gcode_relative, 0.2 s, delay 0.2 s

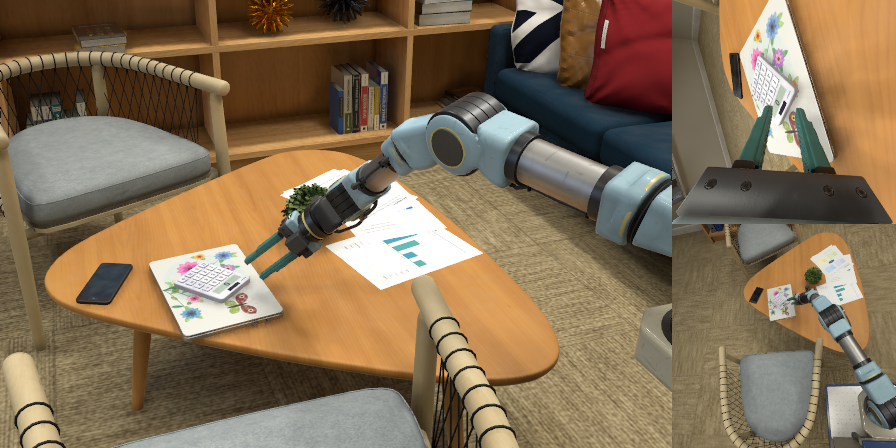R 581 -848 70, 66 -34 -67, -60 30 -74, 32. Camera 854 449 863, -28 -84 -47, -95 32 0

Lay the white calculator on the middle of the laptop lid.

G91 G1 X-14.1 Y8.0 Z22.6 A0.0 B0.2 C0.2 S31.8
